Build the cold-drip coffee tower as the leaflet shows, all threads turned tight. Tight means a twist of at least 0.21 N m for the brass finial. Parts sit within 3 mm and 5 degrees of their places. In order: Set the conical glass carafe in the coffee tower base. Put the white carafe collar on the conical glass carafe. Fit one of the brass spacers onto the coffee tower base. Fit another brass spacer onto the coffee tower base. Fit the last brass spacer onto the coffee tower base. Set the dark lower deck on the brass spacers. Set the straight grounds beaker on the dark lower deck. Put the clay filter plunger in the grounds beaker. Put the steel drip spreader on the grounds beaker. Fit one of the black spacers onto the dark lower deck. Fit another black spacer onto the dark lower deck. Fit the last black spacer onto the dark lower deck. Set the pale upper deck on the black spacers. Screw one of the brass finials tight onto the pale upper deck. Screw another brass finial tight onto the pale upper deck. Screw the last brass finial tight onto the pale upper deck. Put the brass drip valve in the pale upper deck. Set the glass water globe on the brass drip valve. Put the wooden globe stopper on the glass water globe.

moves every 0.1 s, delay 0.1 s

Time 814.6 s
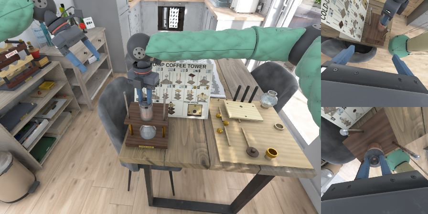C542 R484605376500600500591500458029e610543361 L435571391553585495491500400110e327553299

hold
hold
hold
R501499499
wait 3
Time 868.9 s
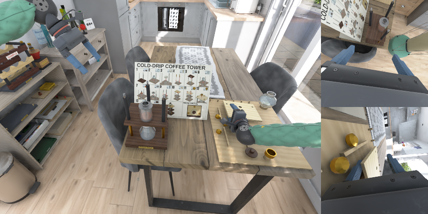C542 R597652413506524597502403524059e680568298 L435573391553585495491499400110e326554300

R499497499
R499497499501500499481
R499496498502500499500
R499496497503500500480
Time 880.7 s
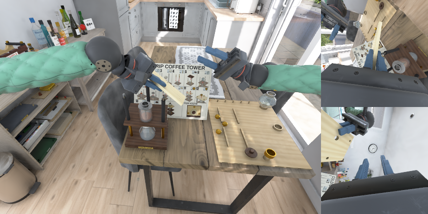C542 R533554375407464503532414459036e680543296 L501580364570563533442578475010e342565319

R494500486505514488500 L487504504509493485500e482534474
R495501487504513489500 L486505504510493484500
R496503489503509492500 L485504505510493484500
R496505490 L484505506509493485500
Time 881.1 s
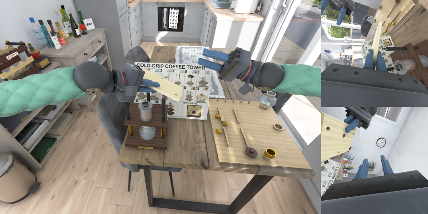C542 R531554369404479521507414449036e685545285 L496581367578541547463591482010e334580307

R496503493500501499500 L484505506509493485500e493543471
R498501498 L486505505510493484500e495541472
L488504504509493485500e501543475
L488504503508493486500e505548475
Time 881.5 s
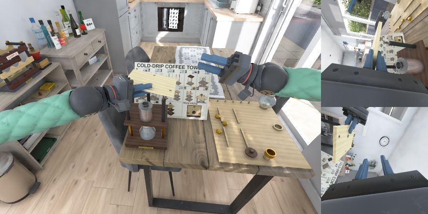C542 R530556367405482524503415448036e686547284 L490584370579516559486599492010e330598295

R499498498 L488507502506496491500
L489512502
L492510501
L496507500
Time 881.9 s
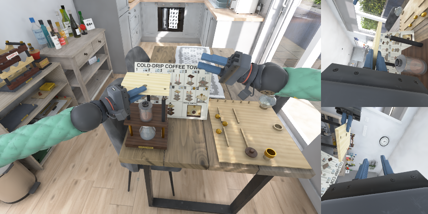C542 R530556367405482524503415448036e686546284 L485588371576500565500600500010e331612285

L499504499
L500502499
hold
hold
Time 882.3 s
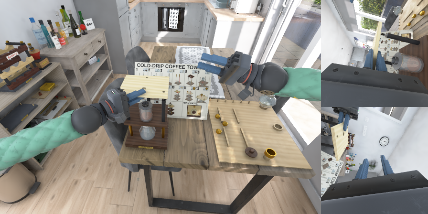C542 R530556367405482524503415448036e686546284 L485591371576500565500600500010e331613283

hold
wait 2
L499500499
L499501500501499500500
L499502499
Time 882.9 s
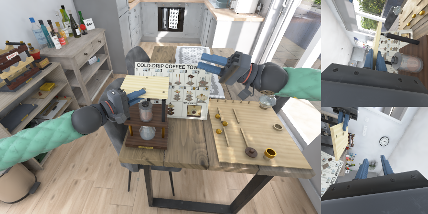C542 R530556367405482524503415448036e686546284 L485591372576500565500600500010e331613283

L499502499
L499503499
L499503499
hold
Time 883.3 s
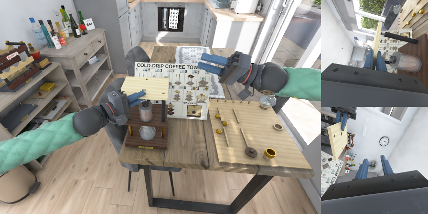C542 R530556367405482524503415448036e686546284 L485593372576500565500600500010e331616282

hold
hold
L499503499
L499507499
L499508498
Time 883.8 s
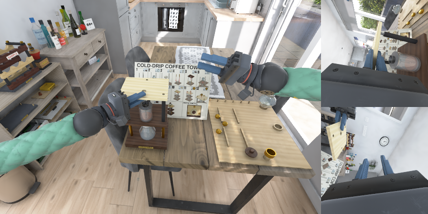C542 R530556367405482524503415448036e686546284 L485594372576500565500600500010e331616282

L499506498
L499504499
L500502499500500500516
hold
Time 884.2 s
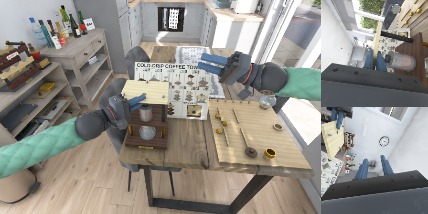C542 R530556367405482524503415448036e686546284 L485598372576500565500600500010e332619280

hold
hold
hold
hold
R497503498500501500512 L492499493
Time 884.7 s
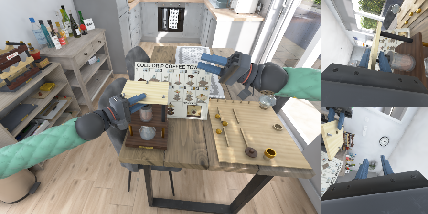C542 R530556367405482524503415448036e686546284 L485598372576500565500600500026e332619280

R496508497499502501500 L485499487
R494515496495505504500e498508508 L476501478
R494522496491509506500e498513508 L470504472500500499500
R493531497488511507500 L474509474498499496500
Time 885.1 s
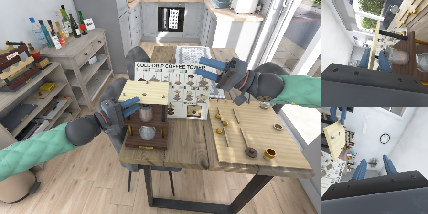C542 R529563366408480533503411454048e686550285 L476599363576500565500600500026e325616267

R493536497488511507500 L484514481495498492500
R494540503488511507500 L492517487492497488500e510533468
R495541508488512507500 L496519490490496486500e517541468
R497537511487511502500 L499521491490496485500e524547467
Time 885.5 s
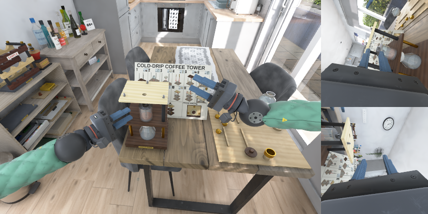C541 R527578368416478549507405468048e685556290 L471605358573497568513599491026e325623256

R499531511485509496500 L500523491490496484500e528549465
R500525512485507494500 L499521492490495484500e530547464
R501525514485507493500 L498520492489495484490e531543464
R502525516484507492500 L496520493488496486500e526532469
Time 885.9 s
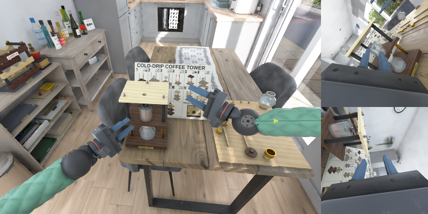C542 R526593374423496564498400492048e681556298 L471616354566491574539589476026e339647235

R503525518484507492500 L495521494487497488500e517520475
R504525518484507492500 L491519495485498491500e503503485
R506525518484508493500e490488516 L488517496483499494500e489488495
R508525516484508493500e492493513 L486516498482500495500e481480503
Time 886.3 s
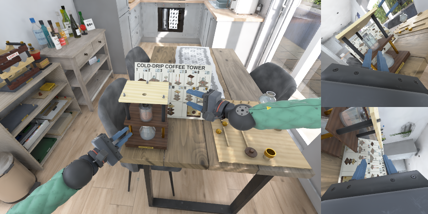C542 R528603381430518569488402513048e678550303 L468624353563497577551577461016e343652228

R511525513484507492500e493492511 L486515501482500495500e480478509
R514522510484507492500e494489509 L489514503482498496500e481478516
R516522508484508493500e495490508 L493513504481497498500e484479522
R516520505484508493500e495493507 L495511505481498500500e488482525
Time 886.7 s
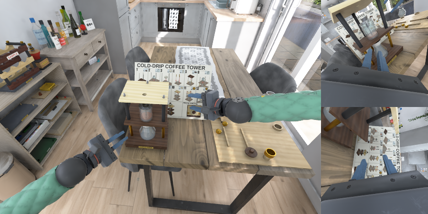C542 R534614387441541569480409537048e676547306 L463631354562514577557560444016e335643229

R516517503484508493500e495495507 L496511505481498500500e490484527
R516516501484508493500e496497506 L496511505481497501500e492486528
R517516501484508493500e496501506 L497512505481497501500
R518516500484508493500e495501507 L498512506481498500500
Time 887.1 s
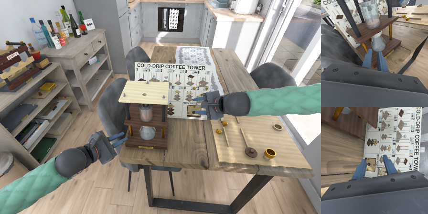C542 R541622389454562563478423559048e675545307 L462636356559535573559542431016e331637239

R519516498484508493500e495501507 L498512506481498500500
R520515497484507493500e495497507 L498511506481497501500
R521515496485507493500 L498511505481497501500
R522515495485508493500e496495507 L499511504481498500500
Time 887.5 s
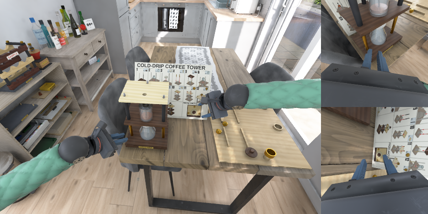C542 R549630388468580551478442578048e675545308 L461642359556555562562521425016e330633250

R522515495485508493500e496503507 L500511504482498500500
R522515494484508493500e497504507 L502514508484498501500
R522514494484508493500e495499509 L505519511488498501500
R520511494484507493500e491495513 L507518512494499500500
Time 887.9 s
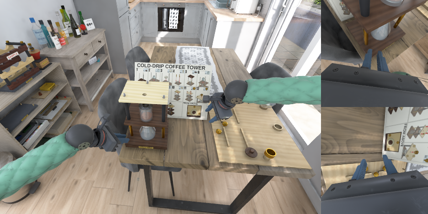C542 R559637386481592534483463591048e674545309 L462648362554569548565503424016e333633260

R519511494484507493500e489496515 L508515510
R517510494485508493500e489495516 L506508505
R516510494485508493500
R516510495487506494500
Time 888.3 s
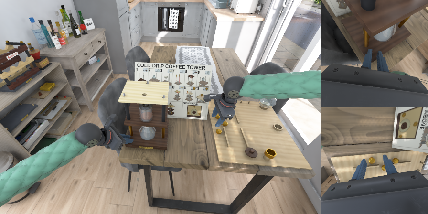C542 R568643384495599510493490599048e670543314 L465655366554571546565500424016e338637263

R518514495490504495500
R515514496494503497500
R509513498
R503507499e499508503
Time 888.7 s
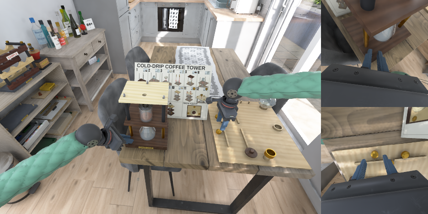C542 R574650382499600500497500600048e670545315 L465655366554571546565500424016e338637263

R501502499e497507504
hold
R499498499
hold
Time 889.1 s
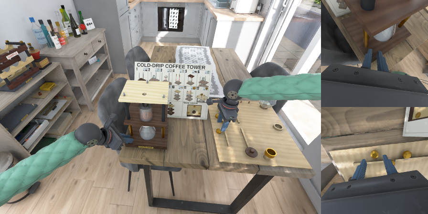C542 R575650382499600500497500600048e670546314 L465654366554571546565500424016e338637264

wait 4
R499501499 L500500500
R499504499 L501501500
R500510499 L502503501
R500515499 L503504502
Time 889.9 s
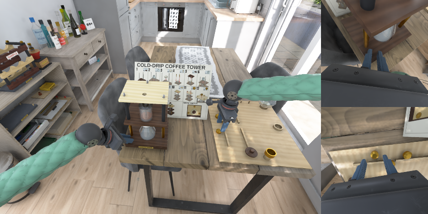C542 R575651382499600500497500600048e670547315 L465654366554571546565500424016e338638264

R499518500 L504504503
R499517500 L503504503
R499513499 L502504502
R500506499 L502505501
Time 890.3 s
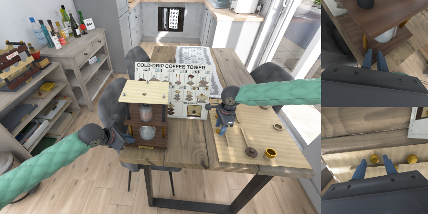C542 R575659383500600500497500600048e669550317 L466656367554571546565500424016e340639265

R500502499 L502505501
hold
hold
R500499500500500500473
